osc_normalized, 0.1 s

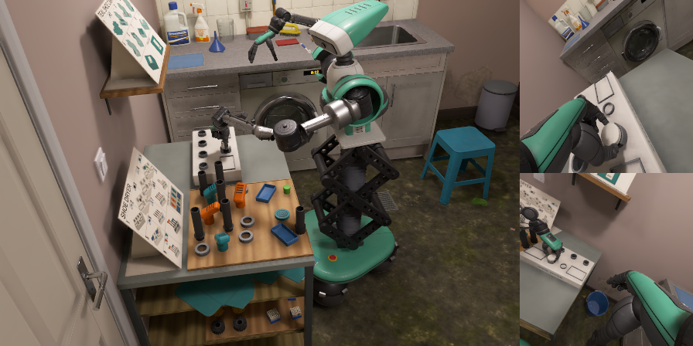R 341 -346 360, 1 20 -98, 100 0 1, 96, tips 15 -12 123, 21 106 124, 4 106 125, -13 107 122, -28 104 102. L 561 -36 100, -1 2 -100, -15 99 2, 23, tips 15 -19 124, 15 -70 126, 7 -44 69, -10 -41 60, -22 -40 55. Base. Camera 503 1637 1118, -4 -81 -58, -99 9 -6

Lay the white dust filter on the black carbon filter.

[0.000, 0.000, 0.000, 0.000, 0.000, 0.000, -1.00, 0.000, 0.000, 0.000, 0.000, 0.000, 0.000, 0.000, 0.000, 0.000, 0.000, 0.000, 0.000, 0.000, 0.000, 0.000, 0.000, -0.001, -0.010, 0.000, 0.000, 0.000, 0.84, 0.000, 0.000, 0.000, 0.000, 0.000, 0.000, 0.000, 0.000, 0.000, 0.000, 0.000, 0.000, 0.000, 0.000, 0.000, 0.000, 0.000, 0.000]
